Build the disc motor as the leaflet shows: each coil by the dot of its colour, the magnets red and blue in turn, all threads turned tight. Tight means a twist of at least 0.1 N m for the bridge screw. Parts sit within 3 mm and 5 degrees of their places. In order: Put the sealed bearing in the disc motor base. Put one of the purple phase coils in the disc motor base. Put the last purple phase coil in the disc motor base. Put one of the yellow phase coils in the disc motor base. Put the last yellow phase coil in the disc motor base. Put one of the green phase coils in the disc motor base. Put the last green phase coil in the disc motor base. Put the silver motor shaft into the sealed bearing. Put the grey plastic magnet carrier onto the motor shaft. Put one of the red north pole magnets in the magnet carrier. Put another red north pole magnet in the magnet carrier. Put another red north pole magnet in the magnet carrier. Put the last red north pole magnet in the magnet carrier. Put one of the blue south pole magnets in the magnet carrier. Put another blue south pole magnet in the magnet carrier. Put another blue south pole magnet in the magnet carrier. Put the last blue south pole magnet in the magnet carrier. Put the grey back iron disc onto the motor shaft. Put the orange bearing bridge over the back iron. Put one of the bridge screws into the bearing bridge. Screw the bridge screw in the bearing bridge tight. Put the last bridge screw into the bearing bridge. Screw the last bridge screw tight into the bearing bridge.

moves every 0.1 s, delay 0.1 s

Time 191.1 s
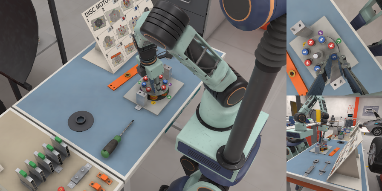C548 R513743480518598512556499417021e512614409

hold
R500494499
R499485499
R493477497500494501500
R483473493499485501500
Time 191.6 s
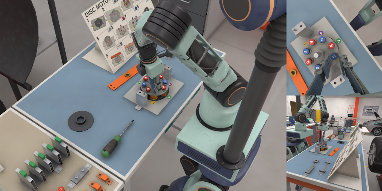C548 R513740480518598512556499417026e514613408

R472475489498476502500
R462481486497470502500
R457488483497468502500
R453492481496467502500
R452495481496467502500
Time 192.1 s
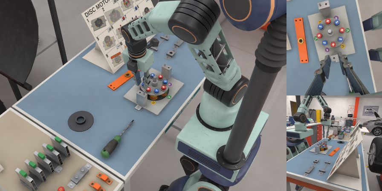C548 R497729473508599514587500451026e528606405

R450497481496468501500
R449499480496468501500
R449501480495467501500e483507508
R450504480495467500500
R450506480495467500500
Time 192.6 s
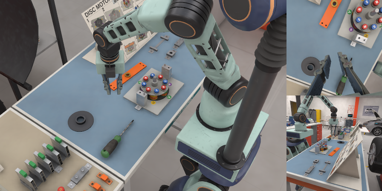C548 R469728462500600509599499511026e524607410

R451511480495467500500
R453516481496468499500
R459524483497472499500
R468532487498480500500
R481534492498489501500
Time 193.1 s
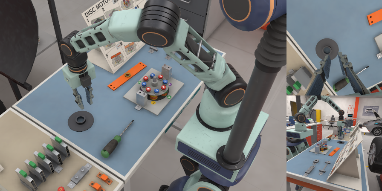C548 R443735452501600501575499566026e507617414

R492528497e484516500
R497518500e491510498
R500508500e497503500
hold
R500500501500500500500
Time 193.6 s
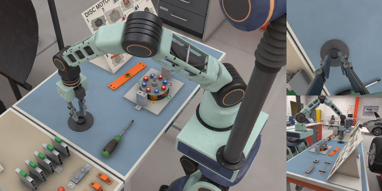C548 R438748450500600500568500573026e499625414

hold
R500500500
R501500500500500500526
hold
hold
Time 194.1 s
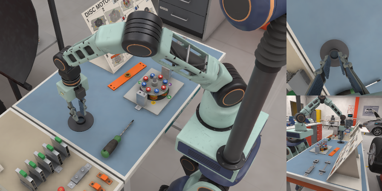C548 R438748450500600500568500573027e499625415

hold
hold
hold
R500503500
R500508500
